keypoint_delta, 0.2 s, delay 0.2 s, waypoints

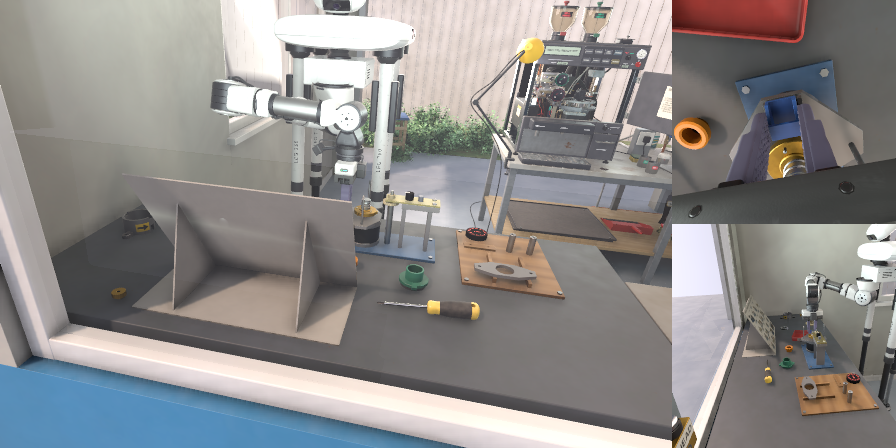R 44 411 993, 0 100 -1, 21 1 98, 25. Base. Camera 517, 2 43 90, 100 -4 0

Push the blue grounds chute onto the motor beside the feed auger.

R499502500505500517498500486 B500500500
